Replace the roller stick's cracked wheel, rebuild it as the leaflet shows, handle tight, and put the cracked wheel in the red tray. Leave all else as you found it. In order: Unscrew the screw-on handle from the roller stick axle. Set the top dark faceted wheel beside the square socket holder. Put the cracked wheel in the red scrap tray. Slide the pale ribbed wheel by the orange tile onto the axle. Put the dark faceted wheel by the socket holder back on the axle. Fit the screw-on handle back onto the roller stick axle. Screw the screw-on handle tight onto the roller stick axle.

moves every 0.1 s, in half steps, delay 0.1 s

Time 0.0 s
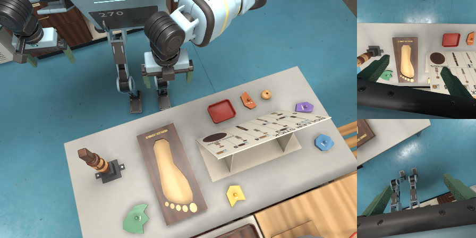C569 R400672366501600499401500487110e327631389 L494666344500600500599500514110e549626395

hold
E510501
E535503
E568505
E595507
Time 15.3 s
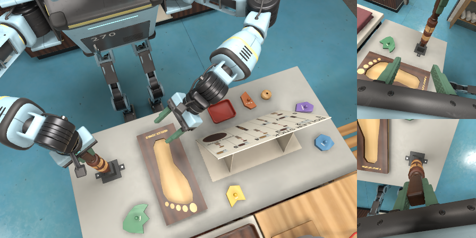C569 R429693294501600499433500426025e358645324 L488690313433564462451500587066e565647399

hold
hold
R500500500502500501517
hold
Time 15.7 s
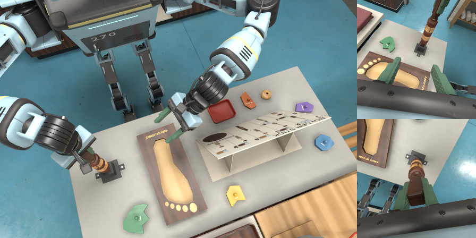C569 R429693294501600499440500420025e358645324 L488690313433564462451500587066e565647398

hold
R498500499
R498500499502524501500
R500500500500564500500
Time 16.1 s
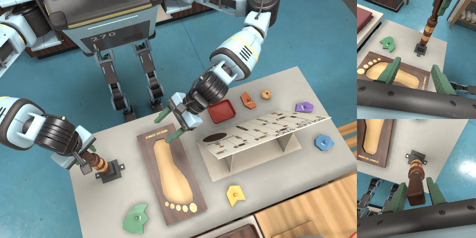C569 R429693294500600500439500421042e358645324 L488690313433564462451500587066e565647398

R500500500499594502500e500490503
R500500500499604502500
R500500500500606500500
R500498500500606500500e503486502
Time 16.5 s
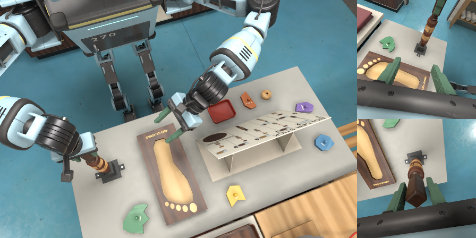C569 R429693294500600500403499477042e359644324 L488690313433564462451500587066e565648398

R500500500500606500500
R502500501500606500500
R500500500499604502500
R500500500499604502500e502484504
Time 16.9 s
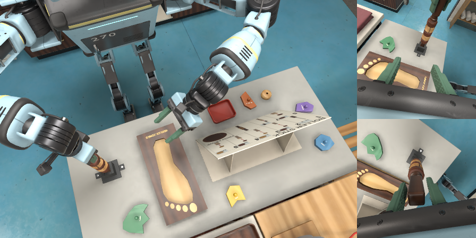C569 R429693294500600500415500553042e359642325 L488690313433564462451500587066e565648399

R500500500500606500500
R500500500498606499500
R500502500499606502500
R500500500499606502500e501484506
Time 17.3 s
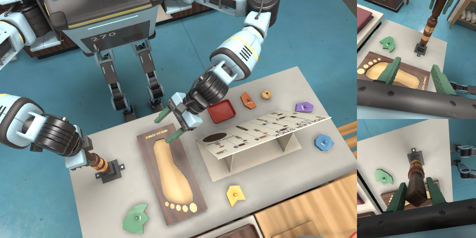C569 R429694294500600500477500597042e359639325 L488690313433564462451500587066e565648398

R500498500500606500500
R500498500500606500500
R500500500499606502500e501484506
R500500500499604502500
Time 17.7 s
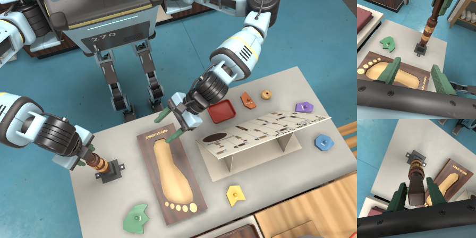C569 R429693294500600500553500585042e359636326 L488689313433564462451500587066e565648398

R500500500500604500500
R500500500500606500500e502482507
R500500500499606502500
R500500500499604502500
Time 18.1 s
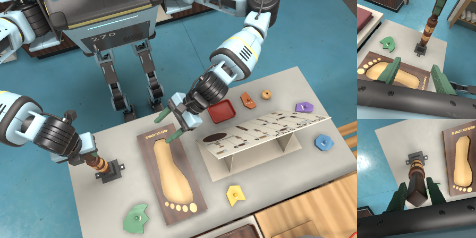C569 R429693294500600500597500522042e360633327 L488690313433564462451500587066e565648398

R500500500500604500500
R500500500500606500500e504480508
R500500500499582502500
R500500500499540502500
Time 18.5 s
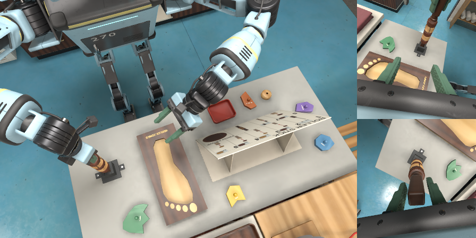C569 R429693294500600500586500449042e361629329 L488689313433564462451500587066e565648398

R500500500500510500500
hold
R500500500500500500473
R500500500500500500500
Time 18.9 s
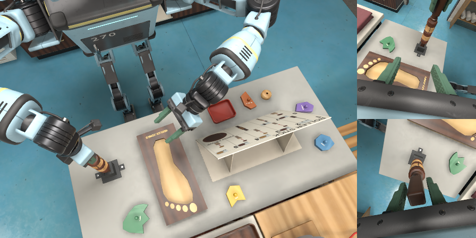C569 R429693294500600500580500440042e361628329 L488690313433564462451500587066e565648398

hold
hold
hold
hold
R500498500500476500500
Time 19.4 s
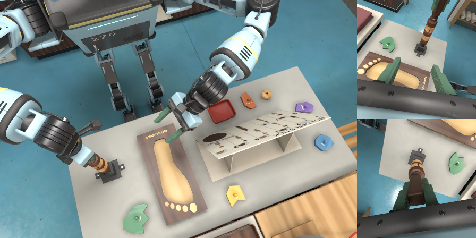C569 R429693294500600500580500440025e361628329 L488690313433564462451500587066e565648398

R500498500500434500500
R500498500500406500500
R500498500501396498500
R500498500501394498500e498510496
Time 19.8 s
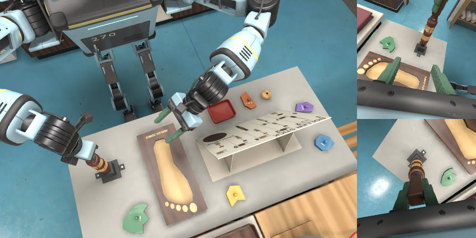C569 R429693293500600500599500487025e360631328 L488690313433564462451500587066e565648398

R499496502500394500500
R500496503502396501500
R500498500503394500500
R499498502503394500500
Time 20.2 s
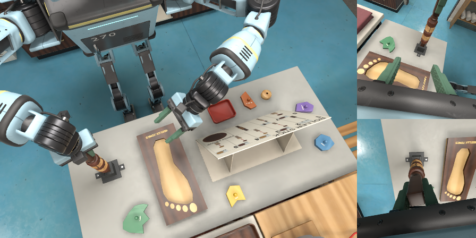C569 R429693294500600500579500561025e360634327 L488690313433564462451500587066e565648398

R499498502503394500500e497510498
R499498502502394501500
R499498502502394501500
R499498502502394501500
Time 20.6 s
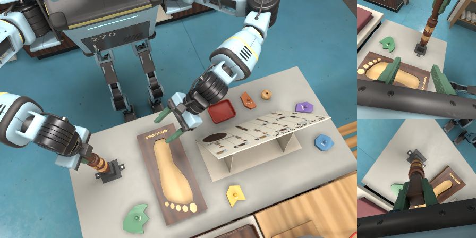C569 R429693294500600499513501599025e359637326 L488689313433564462451500587066e565648398

R499498502502394501500
R500498500502394501500e501506498
R500498500502394501500
R499498502502394501500
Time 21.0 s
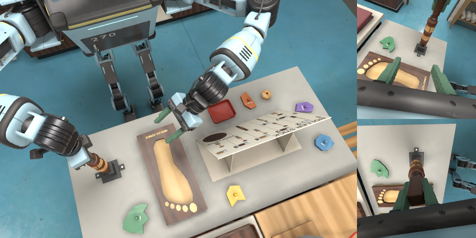C569 R429693293500600500439501579025e358640325 L488690313433564462451500587066e565648398

R499498502502396501500
R499498502502396501500e505506496
R500498500502394501500
R499498502502394501500
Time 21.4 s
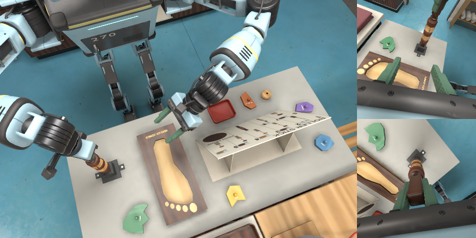C569 R429693293500600499401501513025e358642325 L488689313433564462451500587066e565648399

R499498502502394501500e501506498
R499500502502394501500
R500500500502394501500
R500502500502418501517
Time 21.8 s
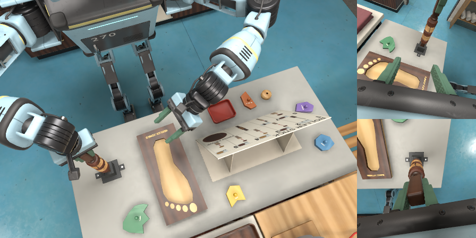C569 R429693294501600499421500439025e358644324 L488690313433564462451500587066e565648398

R500500500502460501500
hold
R500500500500498500500
R500500500500522500500
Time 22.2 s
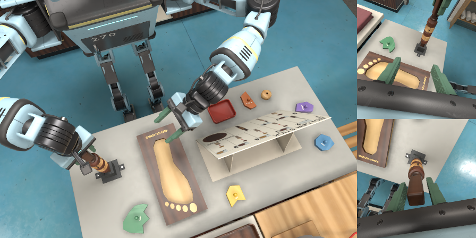C569 R429693294500600500440500420042e358646324 L488689313433564462451500587066e565648398

R500500500500566500500e500488503
R500500500499596502500
R499500502499604502500
R500500500500606500500
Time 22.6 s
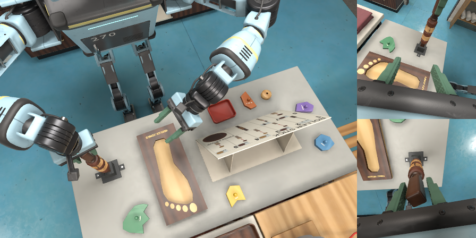C569 R429693294500600500409500459042e358644324 L488689313433564462451500587066e565647399

R500500500500606500500e503486502
R500500500500606500500
R500500500499606502500
R500500500499606502500
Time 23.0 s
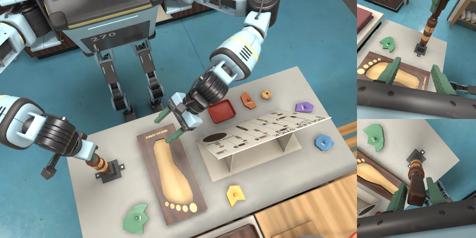C569 R429693294500600500406500535042e359642325 L488689313433564462451500587066e565648398

R500500500500606500500e502484504
R500500500500606500500
R500498500500606500500
R500500500499606502500
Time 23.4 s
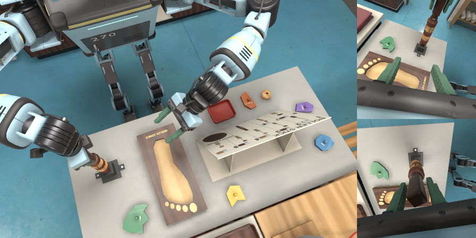C569 R429693294500600500459500591042e359639325 L488690313433564462451500587066e565648398

R500500500499606502500
R500500500498604499500e498484506
R500500500498604499500
R499500502499606502500
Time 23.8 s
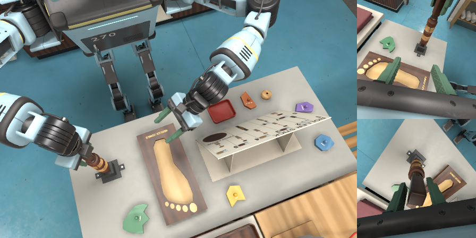C569 R429693294500600500535500594042e359637326 L488689313433564462451500587066e565648398

R500500500500606503500
R500500500500606500500e502480507
R500500500500604500500
R500498500500606500500
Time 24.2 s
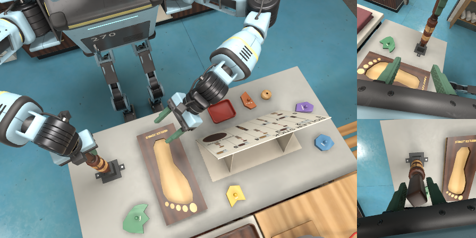C569 R429693294500600500591500541042e360634327 L488689313433564462451500587066e565648398

R500500500499606502500
R500500500499606502500
R502500501500606500500e507480508
R500500500500582500500
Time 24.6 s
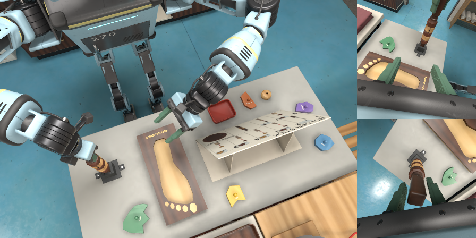C569 R429693294500600500594500465042e360631328 L488690313433564462451500587066e565648398

R500500500500540500500
hold
hold
R500500500500500500473
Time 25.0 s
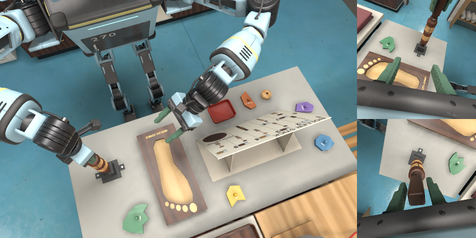C569 R429693294501600500580500440042e361629329 L488689313433564462451500587066e565648398

hold
hold
hold
hold
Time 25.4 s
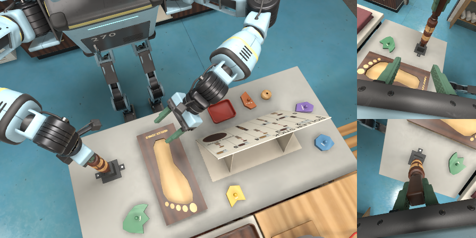C569 R429693294501600500580500440025e361629329 L488690313433564462451500587066e565648398

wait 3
R500498500500456500500
R500498500500412500500
R500498500500396500500
R500498500500396500500e498510496
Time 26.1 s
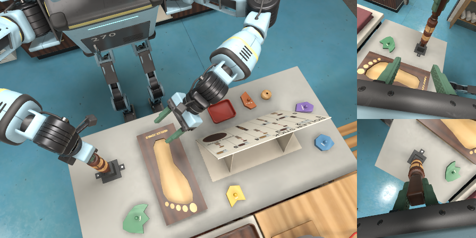C569 R429693294501600500595500468025e360631328 L488690313433564462451500587066e565648399

R500498500500394500500
R500498500500394500500
R500498500500394500500
R500498500501394498500e498512496
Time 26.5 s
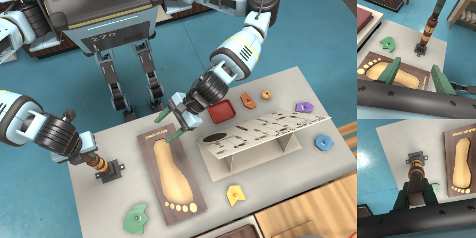C569 R429693294500600500590500544025e360634327 L488689313433564462451500587066e565648399

R500498500501394498500
R499498502501396498500
R499498502501394498500
R500498500501394498500e500508497
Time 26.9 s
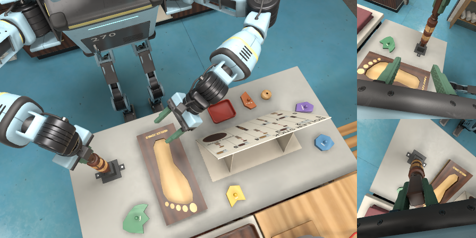C569 R429693294500600500532500595025e359637326 L488690313433564462451500587066e565648398

R502498501502394501500
R502498501502394501500
R499498502503394500500
R499498502503394500500e496508499
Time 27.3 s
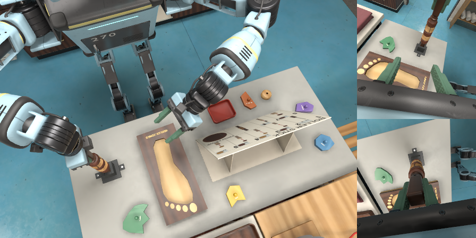C569 R429693294499600499455500590025e359639325 L488689313433564462451500587066e565648399

R499498502503394500500
R502498501502394501500
R502498501502394501500
R499498502503394500500e501504498
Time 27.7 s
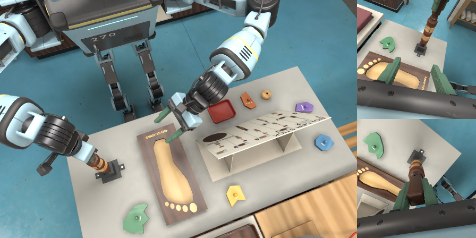C569 R429693293500600499405500532025e358642325 L488690313433564462451500587066e565648399

R499498502503394500500
R499498502502396501500
R499500502502394501500
R499500502502400501517
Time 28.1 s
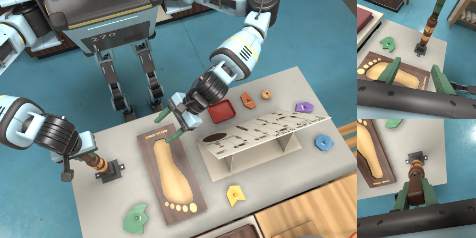C569 R429693293501600499410500456025e358644324 L488690313433564462451500587066e565648399

R499500502502438501500
R500500500502478501500
hold
R500500500502508501500
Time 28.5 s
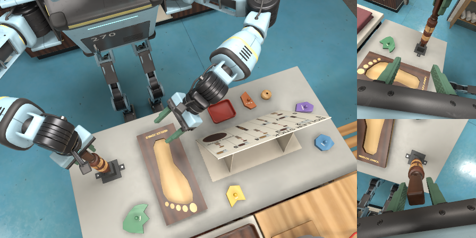C569 R429693294501600500441500419042e358646324 L488689313433564462451500587066e565648398

R500500500500544500500e504490501
R500500500499584502500
R500500500499602502500
R500500500500604500500e500488503
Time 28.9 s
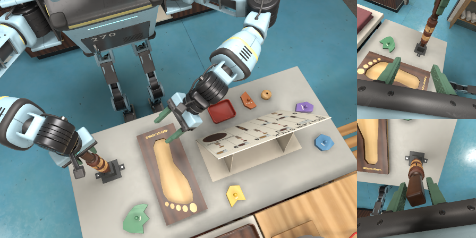C569 R429693294500600500418500442042e358644324 L488690313433564462451500587066e565648398

R500500500500606500500
R500500500500606500500
R500502500500606500500
R500500500499606502500e502484504
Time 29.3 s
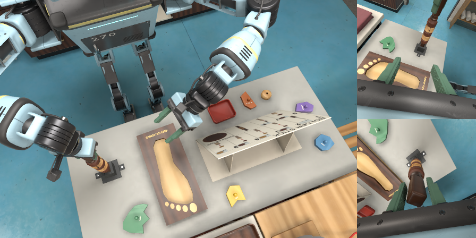C569 R429693294500600500401500516042e359643324 L488689313433564462451500587066e565648398

R499500502499604502500
R500498500500604500500
R500500500500606500500
R500500500500606500500e503488502
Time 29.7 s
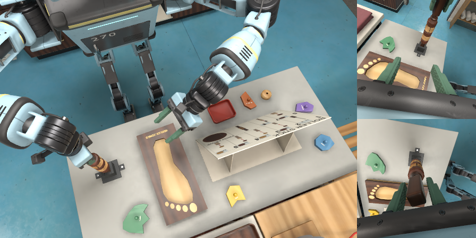C569 R429693294500600500442500581042e359640325 L488690313433564462451500587066e565648398

R500500500499606502500
R500500500499606502500
R500500500500604500500e502486504
R500500500500606500500
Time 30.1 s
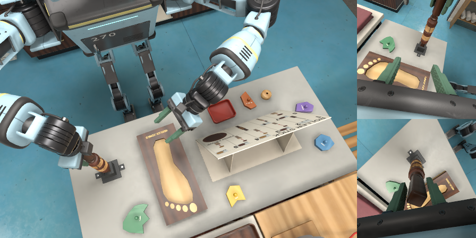C569 R429693294500600500516500599042e359638326 L488690313433564462451500587066e565648398

R500500500499606502500
R500500500499606502500e502480507
R500500500499604502500
R500498500499606502500
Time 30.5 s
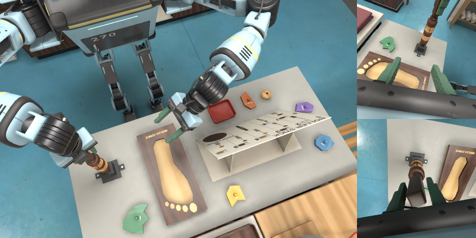C569 R429693294500600501581500558042e360634327 L488689313433564462451500587066e565648398

R499500502500606500500
R500500500500606500500
R500500500499604502500e504480508
R500500500499598502500
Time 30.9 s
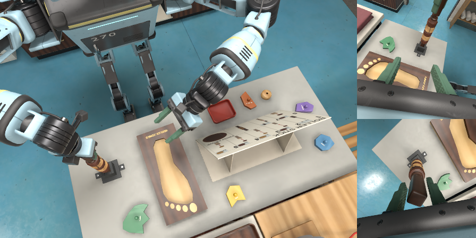C569 R429693294500600501599500484042e360632328 L488690313433564462451500587066e565648398

R500498500499562502500
R500500500500524500500
hold
R500500500500498500473
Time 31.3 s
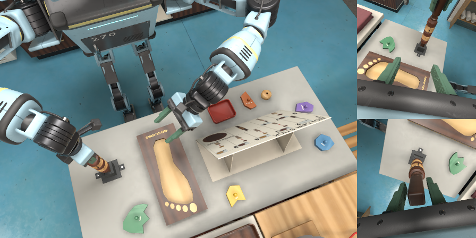C569 R429693294500600500580500440042e361629329 L488690313433564462451500587066e565648398

R500500500500498500500
hold
hold
R500500500500492500500
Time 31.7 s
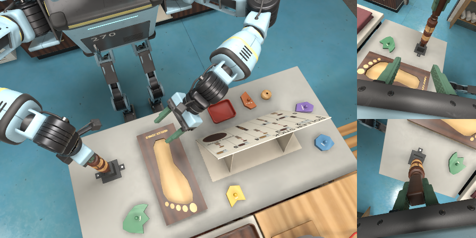C569 R429693294500600500580500441025e361629329 L488690313433564462451500587066e565648398

R500500500500456500500
R500498500500418500500
R500498500500400500500e498510496
R500498500501394498500
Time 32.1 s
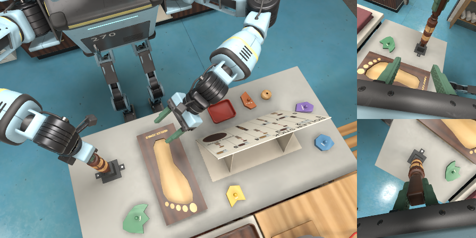C569 R429693294500600500595500468025e360631328 L488690313433564462451500587066e565648398

R500498500501394498500
R499498502500394500500
R499498502500396500500
R500498500503394500500e501512496
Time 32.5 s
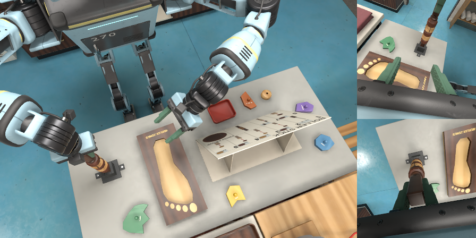C569 R429693294500600500590500544025e359634327 L488690313433564462451500587066e565648398

R500498500503394500500
R500498503502394501500
R500498503502394501500e500510497
R499498502503394500500
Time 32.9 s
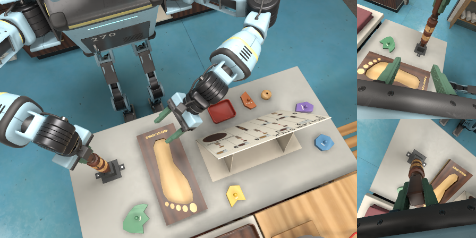C569 R429693294500600499532500595025e359637326 L488690313433564462451500587066e565648398

R499498502503394500500
R500498500502396501500e502508497
R500498500502396501500
R499498502502394501500
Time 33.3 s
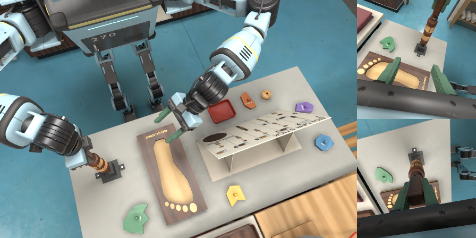C569 R429693293500600499456501590025e359640325 L488689313433564462451500587066e565648399

R499498502502392501500
R500498500502394501500e501506498
R500498500502394501500
R499498502502394501500
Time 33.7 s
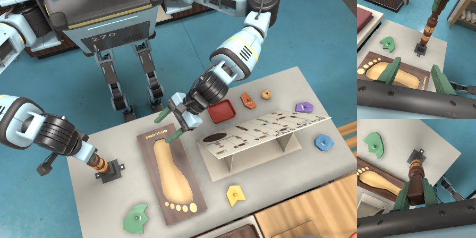C569 R429693293500600499405501532025e358642325 L488690313433564462451500587066e565648399

R499498502502394501500
R499498502502394501500e501506498
R500500500502394501500
R500500500502402501500
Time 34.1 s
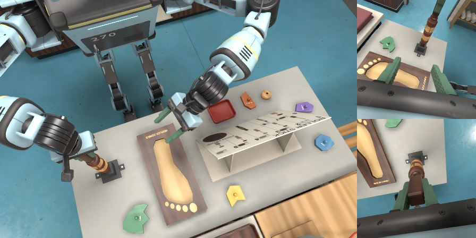C569 R429693294501600499410500456025e358644324 L488690313433564462451500587066e565648398

R499502502502438501500
R499500502
R499500502502496501500
hold
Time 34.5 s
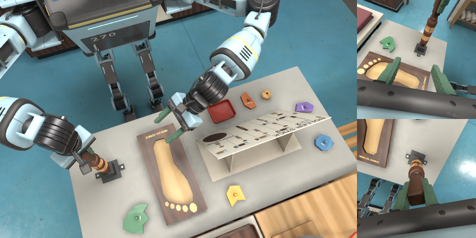C569 R429693294501600499440500420025e358646324 L488690313433564462451500587066e565648398

hold
R500500500502500501517
hold
hold
hold
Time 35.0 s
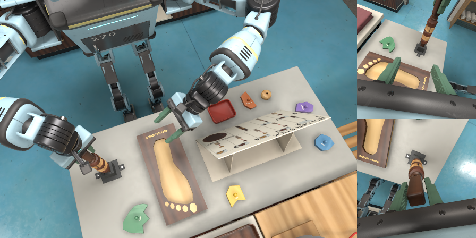C569 R429693294500600500441500420042e358646324 L488690313433564462451500587066e565648398

R500500500500508500500
R500500500500544500500e500490503
R500500500499582502500
R500500500499602502500
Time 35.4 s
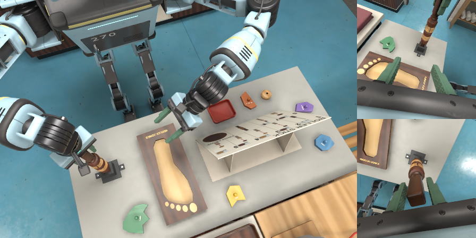C569 R429693294500600500430500428042e358645324 L488690313433564462451500587066e565648398

R500500500500604500500
R500500500500606500500e499484504
R500500500500606500500
R500498500499606502500
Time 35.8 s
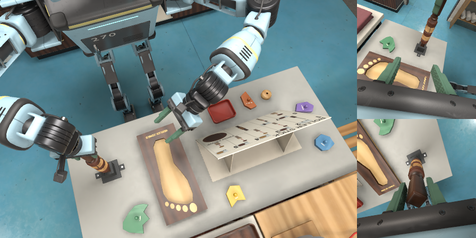C569 R429693294500600500400500497042e359643324 L488689313433564462451500587066e565648399

R500500500499606502500
R500500500500606500500
R499500502500606500500e499486504
R500500500499606502500
